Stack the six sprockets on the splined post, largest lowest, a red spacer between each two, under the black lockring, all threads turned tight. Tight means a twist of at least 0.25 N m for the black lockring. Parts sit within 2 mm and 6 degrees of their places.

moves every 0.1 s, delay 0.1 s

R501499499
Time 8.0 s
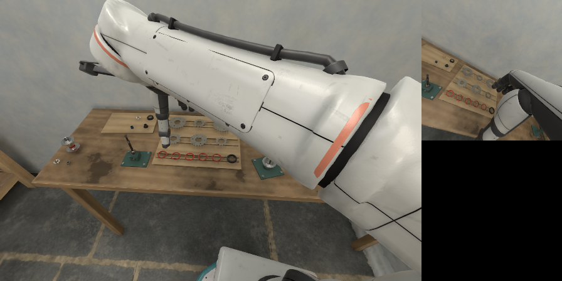C546 R476588352500600500524500597136t521485675i530648677m506649678r482650673l460647646e548533248

B500505500
B500518500
B500532500
B500538500
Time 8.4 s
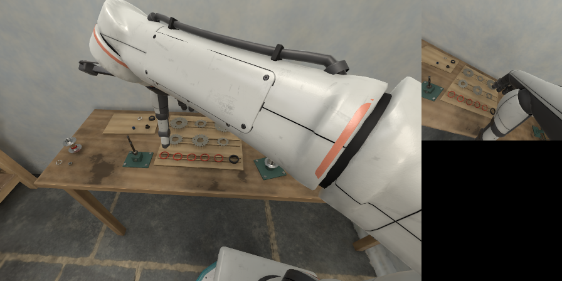C547 R469588351499600500524500597136t521485675i530648677m506649678r482650673l460647646e543533248

B500533500
B500518500
hold
hold
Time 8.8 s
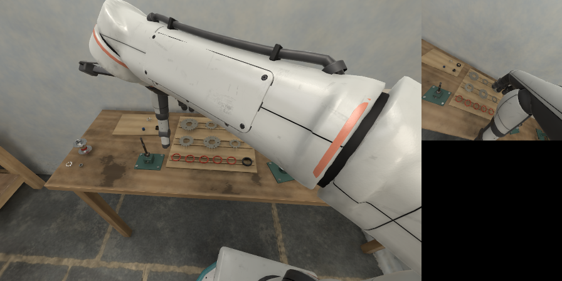C546 R474590352501600500525500597136t521484675i530648677m506649678r482650673l460647646e546534247

hold
hold
hold
hold
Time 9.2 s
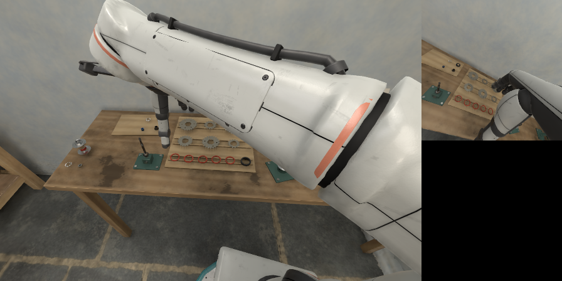C547 R476586354500600500524500597136t521484675i530648677m506649678r482650673l460647646e548530250

hold
hold
Ri501500500r500495501
Ri502500500m501500500r500467498l501482507
Ri503500500m502500500r502420471l506440504
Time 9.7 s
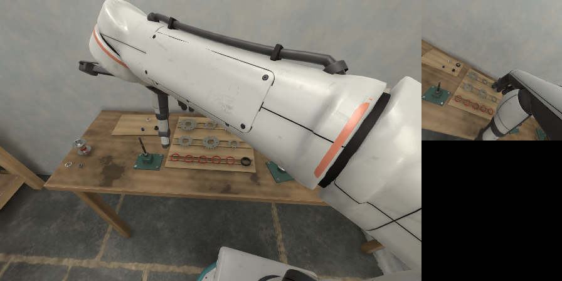C547 R476585354500600500524500597136t521485675i530648677m506649678r482645673l460646646e548530250

Rm503500500r503419436l510413471
Rr502452429l507434437
Rr501489455l503475441
Rr501500484l500500469
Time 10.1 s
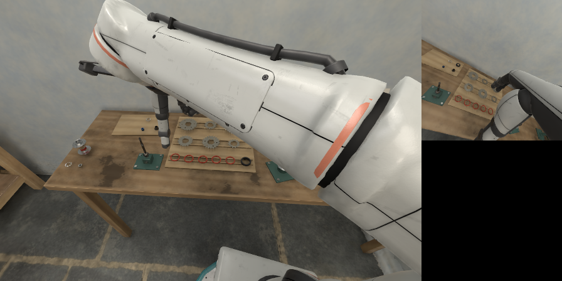C547 R476585354500600500524500597136t521484675i533648677m509649678r485557611l469556617e548530250

Rr501501496l501500494
R502501501t500504501i501493501m500496500r501500498l501500497
R506504507t500509501i501492501m500491500
R510507514t500508501i500494500m500490500r500500499
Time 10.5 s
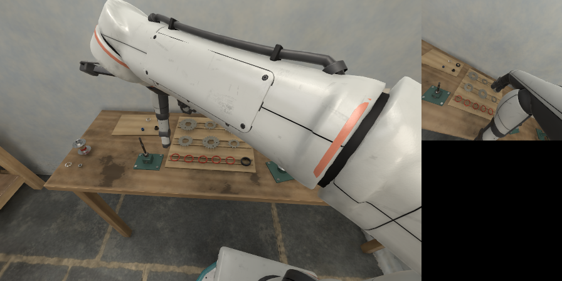C547 R476586354500600500524500597136t522487676i534643678m509647678r486557594l470555586e548530250

R515511521500499500500t500506500i500497500m500495500
R520516527500498500500t500504501l500500499
R525519533t500501500m500499500
R527521537501498500500i500499500
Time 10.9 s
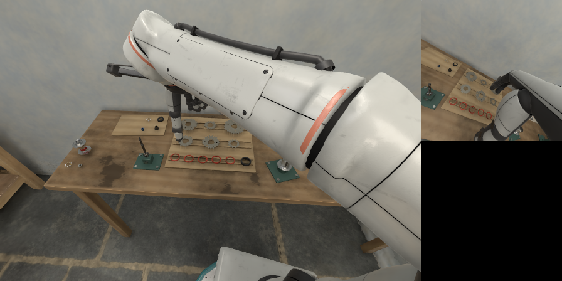C547 R483592365501600499522501598122t522495677i534639678m509639678r486557594l470555585e546530252

R528521539501497500500
R528522539502497501500
R529522539502498501500
R529522538502498500500
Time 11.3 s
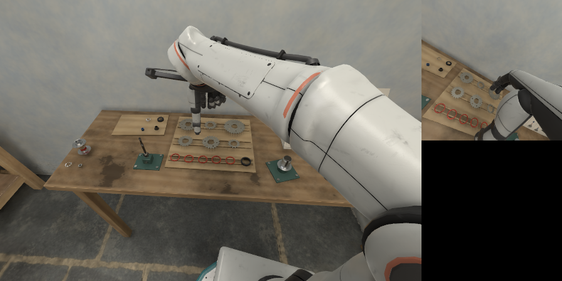C547 R494602382500600499518501598122t522495677i534638678m509638678r486557594l470555585e543530257

R528521538502497500500
R527521539502497500500
R528521538502497500500
R528522539502497500500
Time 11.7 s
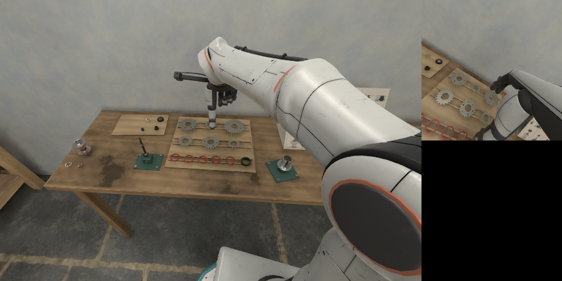C547 R506612399500600499513501599122t522495677i534638678m509638678r486557594l470555585e540532268

R528521538502498500500
R528521539502498500500
R528521539502498500500
R527521537502498500500
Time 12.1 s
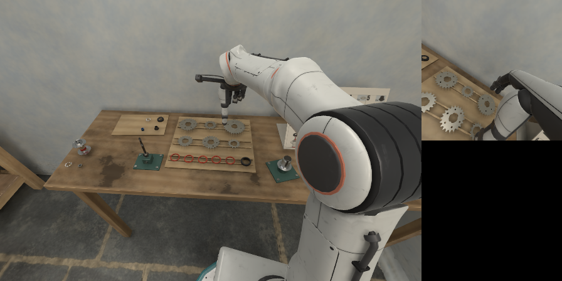C547 R517621417500600499509501600122t522495677i534638678m509638678r486557594l470555585e540536282

R527521536502498500500
R525520534
R520518528502499500500
R515515520
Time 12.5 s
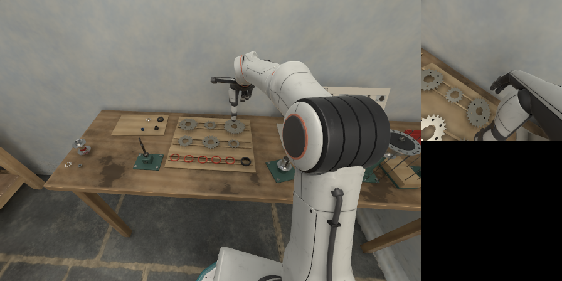C547 R528631432500600499506501600122t522495677i534638678m509638678r486557594l470555585e541543297

R509511511
R504508505
R502503501
R501501499
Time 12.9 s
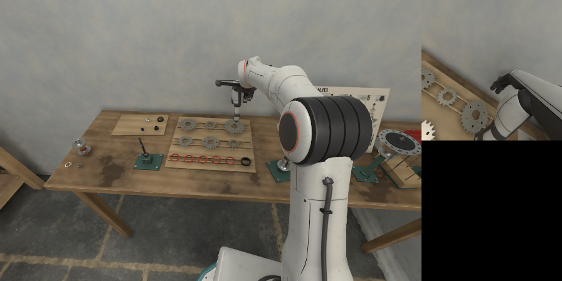C547 R531638432500600501506499600122t522495677i534638678m509638678r486557594l470555585e541549298

hold
R500499499500500500500
hold
R501499499
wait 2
R501498498
R502498498
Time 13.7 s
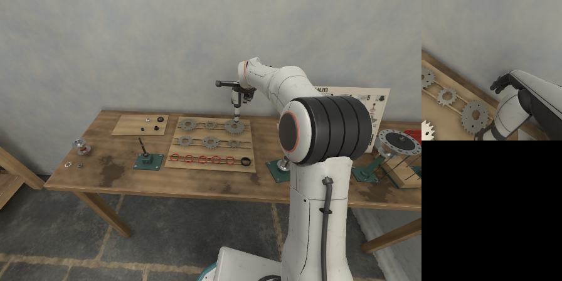C547 R531636437500600501506499600122t522495677i534638678m509638678r486557594l470555585e543547303

R502498498
hold
hold
R500500499
R500504499e500506500
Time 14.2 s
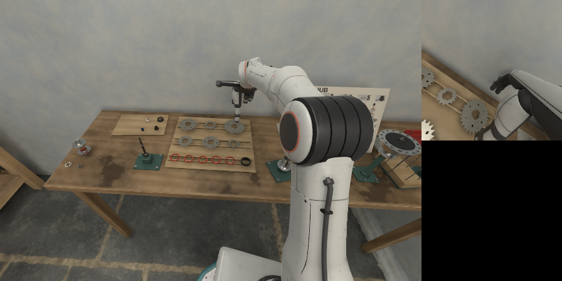C547 R532636437500600501506499600122t522495677i534638678m509638678r486557594l470555585e543547303

R500512499e500514500
R501520499e500520501
R501525499e500522501
R501524498e500522501
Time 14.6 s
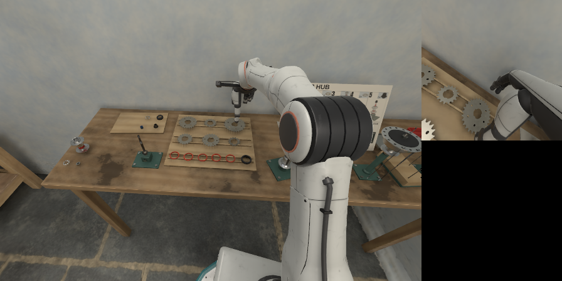C546 R534642439500600501505499600122t522495677i534638678m509638678r486557594l470555585e546553306

R501521498e500521500
R501518499e500521500
R501519499e500521501
R500516499e500520500
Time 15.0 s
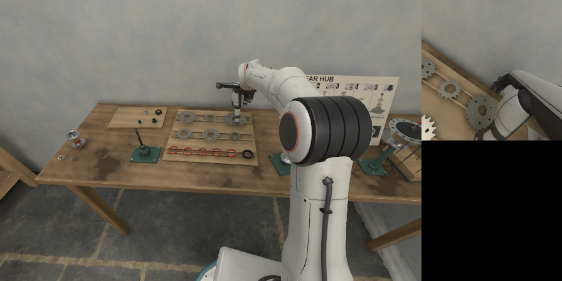C546 R530639434500600501505499600122t522495677i534638678m509638678r486557594l470555585e542548301

R500511499e500518499
hold
hold
hold
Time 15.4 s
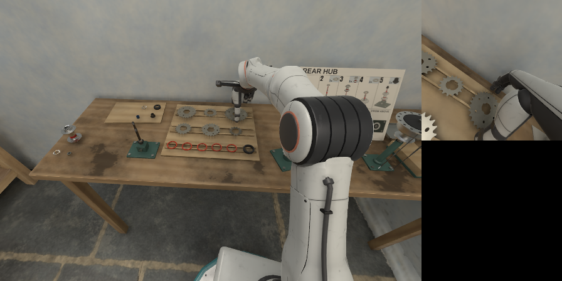C546 R527638435500600501506499600122t522495677i534638678m509638678r486557594l470555585e538548301

hold
hold
R501504499t500505500i500496500m500496500
R501509500i500495500m500495500
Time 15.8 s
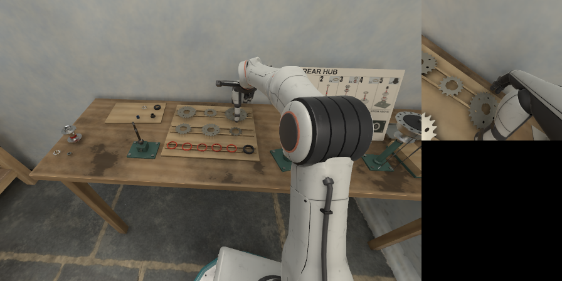C547 R533640434500600501505499600122t522495677i534638678m509638678r486557594l470555585e545551300

R501510501t500505500i500495500m500495500
R501507500t499505500i500495500m500495500
R501503499t499505500i500495500m500495500
Rt500505500i500499500m500495500
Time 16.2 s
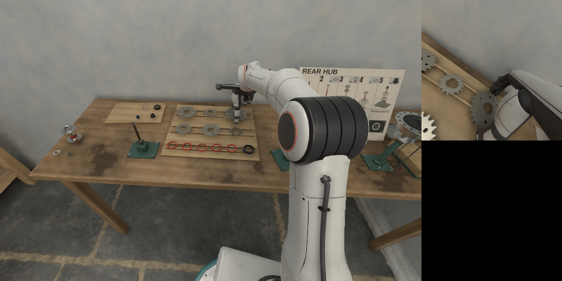C546 R527641436500600500506500600111t522501677i534632678m509633678r486557594l470555585e538549303

Rt501500500i500501500m500495500
Rt500503500i500497500m500499500
Rt500507501i500495501m500498500r500500498l501501498
Rt500508501r500500496l501501497
Ri500497500m500497500l500501497
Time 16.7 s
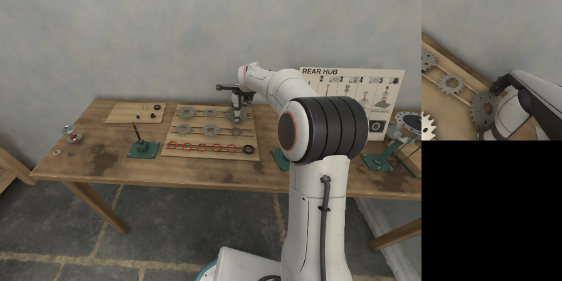C547 R533644435500600501505499600103t521504677i534629678m509629678r486557593l470555584e545552302

Rt500506500i500497500r500501497l500500498
Rt500506500i500497500l500500498
Rt500507500i500496500m500497500r499501498
R501500499t500508500i499495500m500496500r499500498l500501498
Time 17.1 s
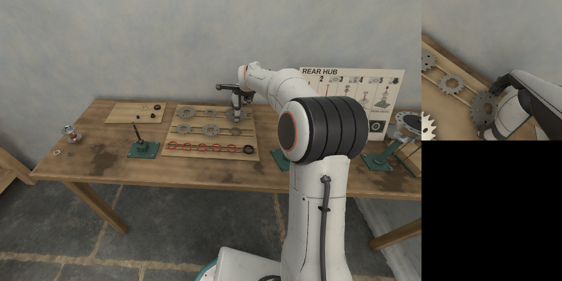C547 R533644435500600501505499600098t521508677i534627678m509627678r486558589l470556580e545552302

Rt500509500i499495500m500495500r500500498
Rt500509500i500494500m500494500r500501498l501501498
R500500498t500508500i500495500r500501498
Rt501509500m500494499r500501498l501500498
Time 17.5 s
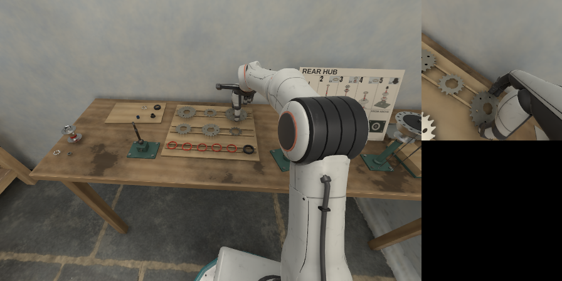C547 R533644435500600501505499600088t521513677i533621678m509625678r486559586l470557578e545552302

Rt501510500i500496500m500493499
Rt501511499r500501498
R501499499t501512499i500495500m500492499l500501499
Rt501513499r499501498l500501498
hold
Rt501515499i499494500m500491499r500500498
Rt501517499i499493500m500490499l500500499
hold
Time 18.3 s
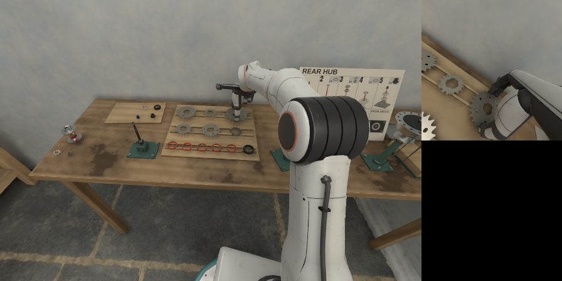C547 R533644435500600501505499600088t521513677i534621678m509624678r486560582l469558574e545552302

Rt501519499i499492500m500489499r500501498l500501499
R500497499
R501490499
R502481497
R506471491
R512468482500499500500r499501499l501500499
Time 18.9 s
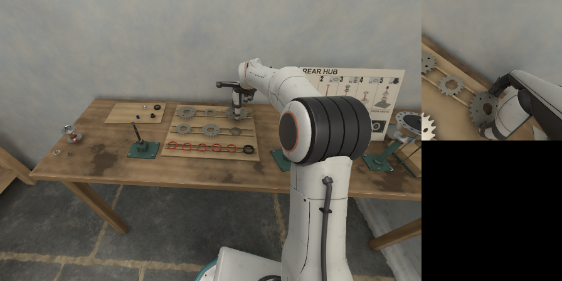C546 R527638435500600501506499600088t521513677i534621678m509624678r486560581l469559573e538548301

R520472470
R527479460500498500500
R530486456499497501500
R531489454499497501500
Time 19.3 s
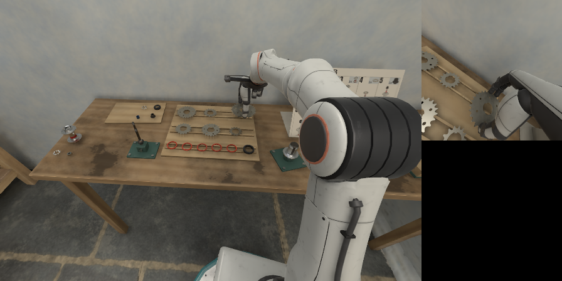C547 R542629423500600502504498600088t521513677i534621678m509624678r485561580l469559573e548543287

R531490454499497500500
R531490454499497500500
R532490453498497500500
R531490454498497500500
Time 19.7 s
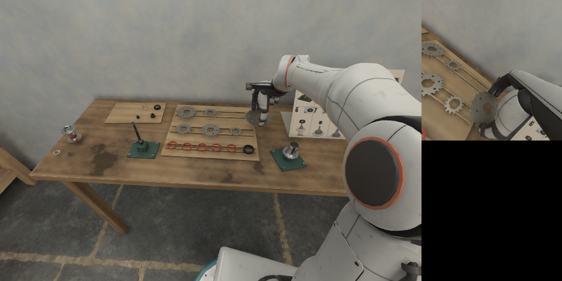C547 R555625403500600502499498600088t521513677i534621678m509624678r485561580l469559572e551537269

R531490454499497500500
R531491454499497500500
R531491455498497500500
R530492455
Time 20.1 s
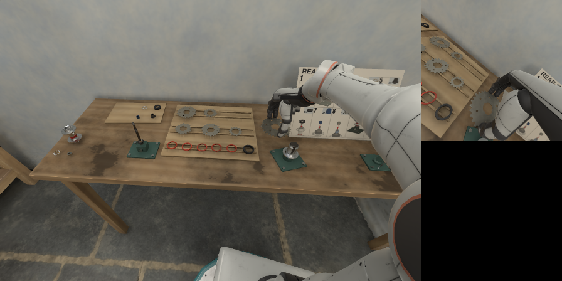C547 R568621384499600503495497600088t521513677i534621678m509624678r485561580l469559572e549534253

R526496462498499500500
R521500470
R513506481498499499500
R506508491
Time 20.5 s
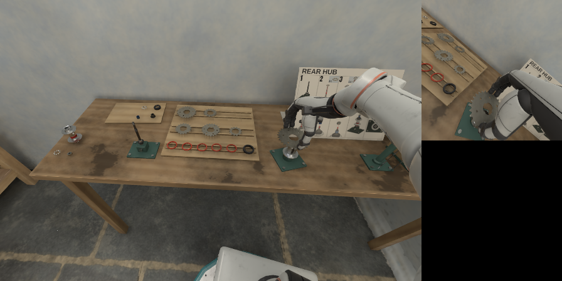C546 R580619368499600502493498600088t521513677i534621678m509624678r485561580l469559572e545534243

R502507497
R501504499
hold
hold
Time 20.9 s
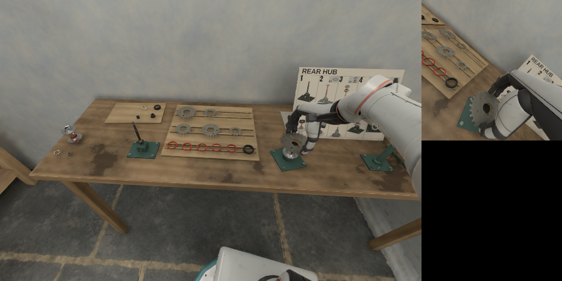C547 R581622365500600501492499600088t521513677i534621678m509624678r485561580l469559572e545535242

hold
hold
hold
R500499500
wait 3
R500500500
R500502501
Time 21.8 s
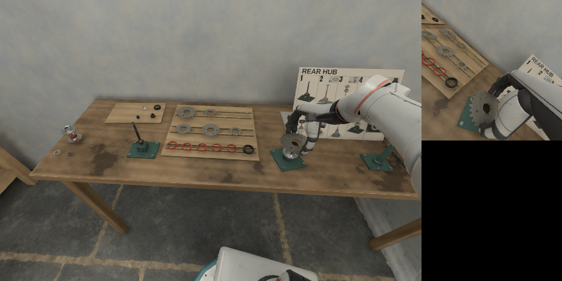C547 R581622365500600501492499600088t521513677i534621678m509624678r485561580l469559572e545534242

R500504502
R501504503
R501504503
R501504502
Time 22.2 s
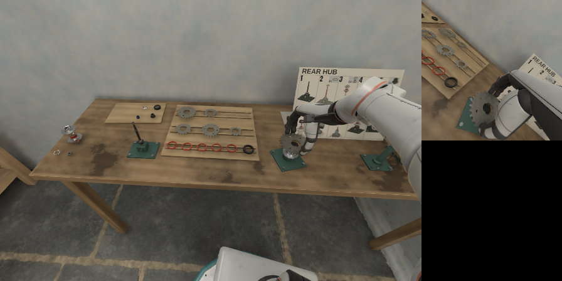C547 R581624367500600501492499600088t521513677i534621678m509624678r485561580l469559572e546534244

R500504501
R500504500
R500504500
R500505500
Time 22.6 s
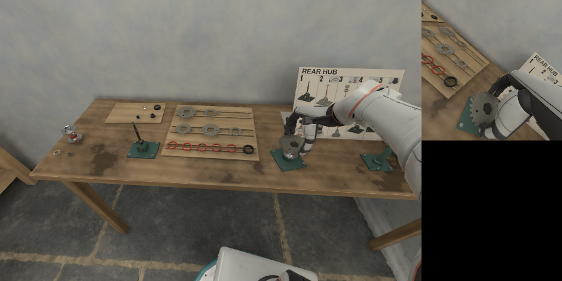C547 R581626367500600501492499600088t521513677i534621678m509624678r485561580l469559572e546534245

R500505499
R500504499
R500504499
R500505500
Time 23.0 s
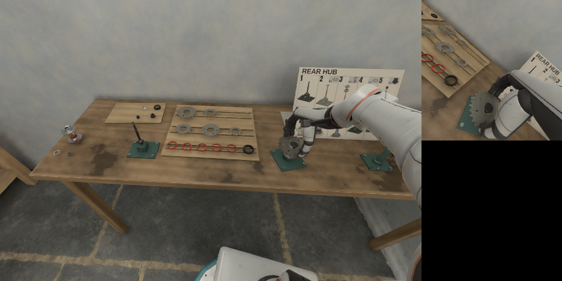C547 R581628367500600501492499600088t521513677i534621678m509624678r485561580l469559572e547534246

R500505500
R500504499
R500504499
R500505500
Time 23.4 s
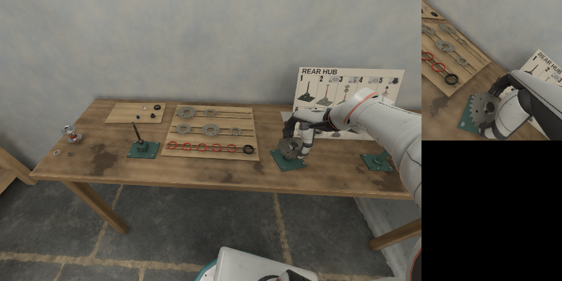C547 R581631367500600501492499600088t521513677i534621678m509624678r485561580l469559572e547534246

R500505500
R500505499
R500504499
R500505499
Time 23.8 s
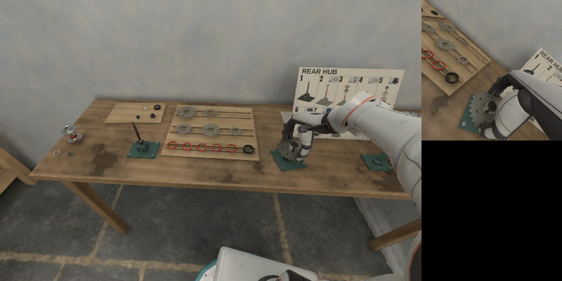C547 R581633367500600501492499600088t521513677i534621678m509624678r485561580l469559572e547534247

R500504500
R500504500
R500503499
hold
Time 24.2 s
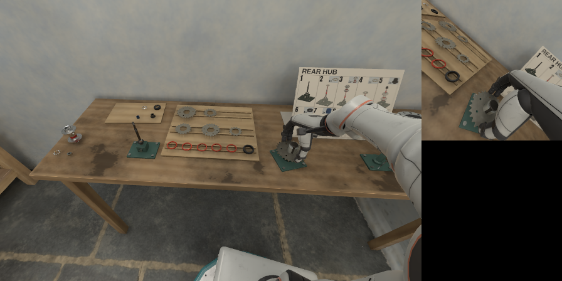C547 R581636368500600501492499600088t521513677i534621678m509624678r485561580l469559572e548534248

hold
R500500500
Rt501512500i499496500m500493499r500499502l501499502
Rt501499500i500504500m500501500r501495505l502497508
Rt501490500i500509500m500506500r500497511l501498506
Rt501489500i500510500m500507500r500498510l501498508
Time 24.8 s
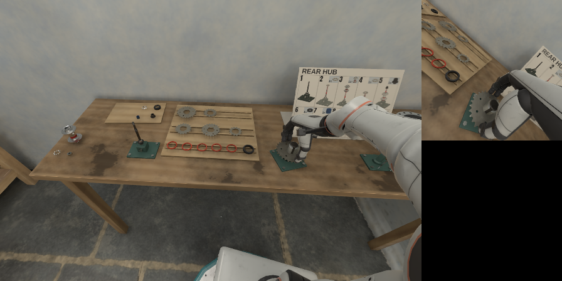C547 R581636368500600501492499600088t521513677i533621678m509624678r486559583l470558575e548534248

Rt500488500l500499506
Rt500493499r500500503l501499504
Rt500499500r500500502l500500502
Rt500502500
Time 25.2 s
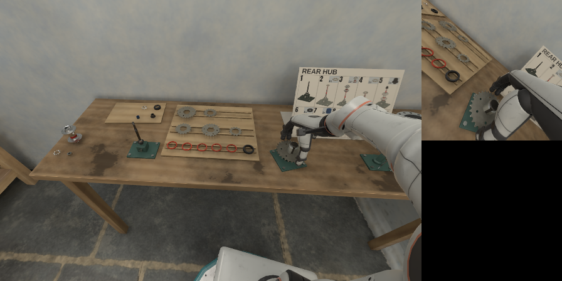C547 R581636368500600501492499600109t521500677i533631678m509631678r486557593l470555584e548534248

hold
R500498499
R500491499
R501483499
R501475500
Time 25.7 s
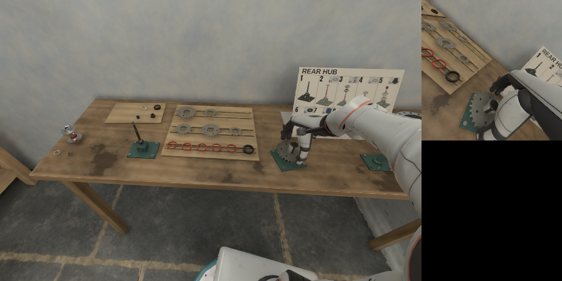C547 R581635367500600501492499600108t521502677i533631678m509631678r486557594l469556585e548534247

R500472500
R500476500
R500483499
R500491499
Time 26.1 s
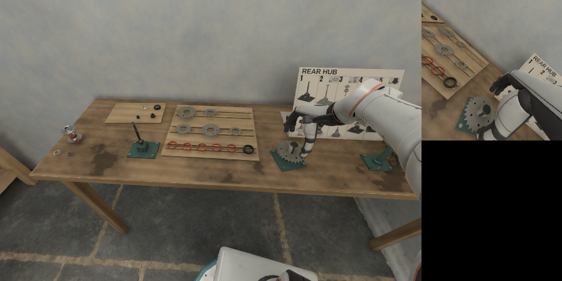C547 R581624368500600501492499600108t521502677i533631678m509631678r486557594l469556585e546534244

hold
hold
hold
hold
Ri500501500m500498500
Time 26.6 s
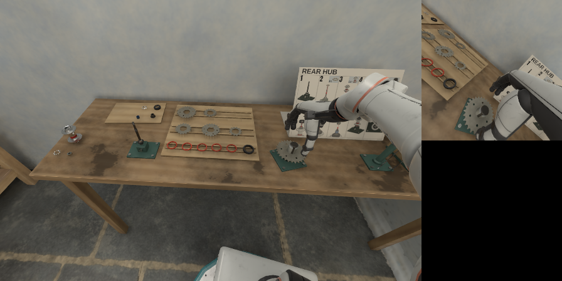C547 R581622367500600501492499600108t521502677i533631678m509631678r486557594l469556585e546534244

Rt500496500i497505500m499481496
Rt500490500i493512500m498454476
Rt500485499i491515499m499439445
Rt500488498i492510497m501457438
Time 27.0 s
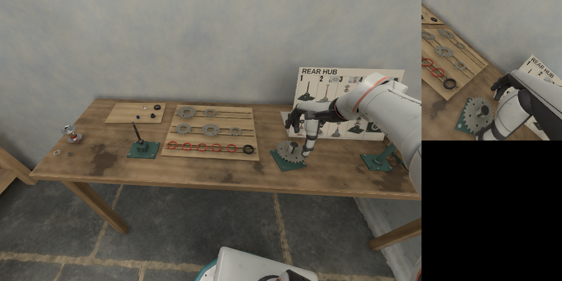C547 R581622367500600501492499600102t521494677i528641678m507593661r486557594l469556585e546534244

Rm502482458
Rt500498499m501496484
Rm500499495
Rt500499500
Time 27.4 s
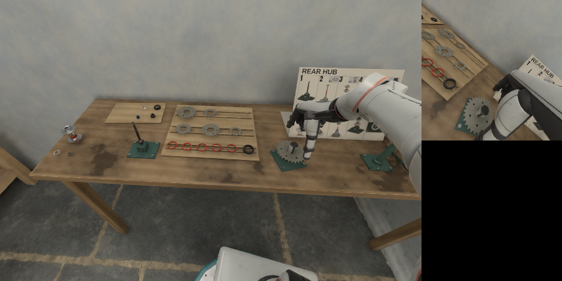C547 R581622367500600501492499600095t521485675i522642678m509562608r486557594l469556585e546534244

hold
hold
hold
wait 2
R498497500t500510502i499498500
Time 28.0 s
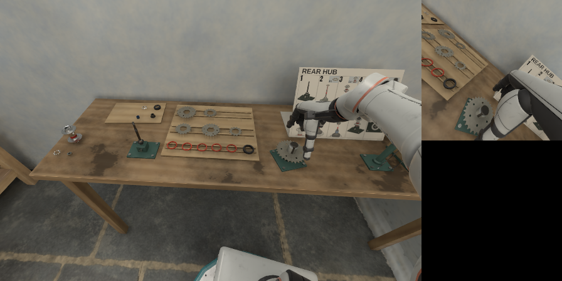C547 R581622367500600501492499600096t521484675i522642678m508562606r486557594l469556585e546534244

R495494501500501500500t500515502i499492500
R488496502t500514501i500493499
R482500503t500510499i500494498
R478504503500501500500t500509499i500493499
